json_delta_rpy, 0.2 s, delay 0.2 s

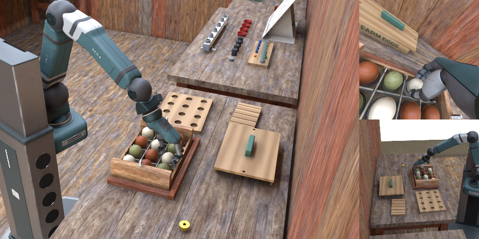R 117 -524 59, 4 2 -100, 2 -100 -2, 33, tips 15 23 124, 21 71 125, 4 72 125. Base. Camera -700 -1158 858, 68 50 -54, 62 -78 6

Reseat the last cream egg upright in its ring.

{"arm": {"position": {"x": 1.4, "y": 0.1, "z": -0.3}, "rotation": {"roll": -0.6, "pitch": 1.4, "yaw": 2.2}, "grip": 0.19, "index": {"index_x": -0.1, "index_y": -1.0, "index_z": 0.0}}}
